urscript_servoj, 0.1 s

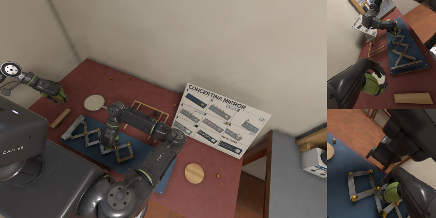R joints 64 14 -85 106 105 -94 -87, 233 2 56, -3 0 -100, -100 0 3, 3, tips 15 33 125, 16 58 125, 7 44 68, -10 41 60, -22 40 54. L joints 87 104 -89 121 121 -66 -59, 294 359 159, 1 0 -100, -35 94 -1, 22, tips 15 -29 124, 24 -65 125, 6 -66 125, -10 -40 66, -22 -39 60. Torso joints 453. Base. Camera 77 -300 838, 52 18 -84, 41 -91 6
servoj([1.1250, 0.2472, -1.4764, 1.8522, 1.8307, -1.6485, -1.5194]) # right
rq_move(247) # right
set_thumb([0.015, 0.033, 0.125]) # right
set_index([0.016, 0.058, 0.125]) # right
set_middle([0.007, 0.044, 0.068]) # right
set_ring([-0.010, 0.041, 0.060]) # right
set_little([-0.022, 0.040, 0.054]) # right
servoj([1.5242, 1.8075, -1.5527, 2.1203, 2.1083, -1.1588, -1.0299]) # left
rq_move(198) # left
set_thumb([0.015, -0.029, 0.124]) # left
set_index([0.024, -0.065, 0.125]) # left
set_middle([0.006, -0.066, 0.125]) # left
set_ring([-0.010, -0.040, 0.066]) # left
set_little([-0.022, -0.039, 0.060]) # left
set_torso([0.453])
set_base([0.000, 0.000, 0.0000])

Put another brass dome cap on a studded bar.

servoj([1.1170, 0.2447, -1.4829, 1.8458, 1.8198, -1.6438, -1.5256]) # right
rq_move(255) # right
set_thumb([0.016, 0.039, 0.123]) # right
set_index([0.017, 0.054, 0.124]) # right
set_ring([-0.011, 0.041, 0.060]) # right
set_little([-0.021, 0.040, 0.053]) # right
set_thumb([0.015, -0.028, 0.124]) # left
set_little([-0.021, -0.039, 0.060]) # left
set_base([0.000, 0.000, -0.0003])
